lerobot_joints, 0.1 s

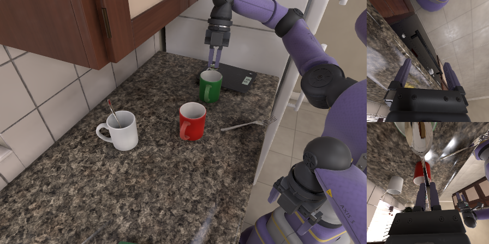R joints 53 113 -30 94 125 -98 -61, 240 -395 192, 21 27 -94, -83 56 -2, 9. L joints 95 28 -76 125 95 -102 107, 276 35 82, 4 1 -100, -18 98 0, 68. Torso joints 340. Camera 564 167 548, -28 -68 -68, -93 37 1
{"right_j1.pos": 53.0, "right_j2.pos": 113.5, "right_j3.pos": -29.8, "right_j4.pos": 93.7, "right_j5.pos": 125.4, "right_j6.pos": -97.6, "right_j7.pos": -60.6, "right_grip.pos": 13, "left_j1.pos": 94.8, "left_j2.pos": 28.3, "left_j3.pos": -76.4, "left_j4.pos": 125.0, "left_j5.pos": 94.7, "left_j6.pos": -101.9, "left_j7.pos": 107.0, "left_grip.pos": 100, "t1.pos": 340.3}

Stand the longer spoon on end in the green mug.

{"right_j1.pos": 58.4, "right_j2.pos": 113.8, "right_j3.pos": -35.6, "right_j4.pos": 89.5, "right_j5.pos": 130.1, "right_j6.pos": -96.3, "right_j7.pos": -63.5, "right_grip.pos": 1, "left_j1.pos": 94.8, "left_j2.pos": 28.2, "left_j3.pos": -76.4, "left_j4.pos": 125.0, "left_j5.pos": 94.7, "left_j6.pos": -101.9, "left_j7.pos": 107.0, "left_grip.pos": 100, "t1.pos": 340.3}
